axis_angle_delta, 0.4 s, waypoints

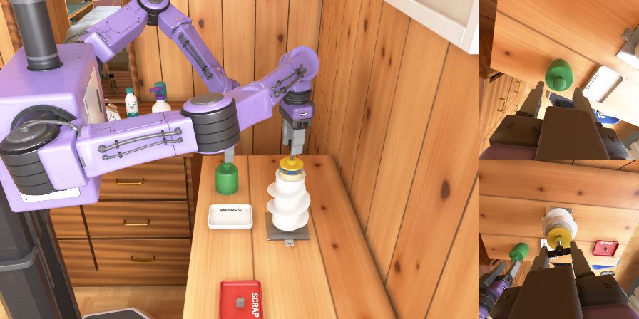R 594 -3 274, 0 0 -100, 9 -100 0, 43. L 456 220 134, 0 -1 -100, 8 -100 1, 58. Camera 284 -879 795, 16 84 -52, 98 -19 0

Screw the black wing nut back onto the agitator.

right position: 0.0 0.1 -0.4; rotation: 0.46 -0.62 0.64 0.2; gripper: 3.3
left position: 0.0 0.0 -0.3; rotation: 0.76 -0.45 0.47 0.1
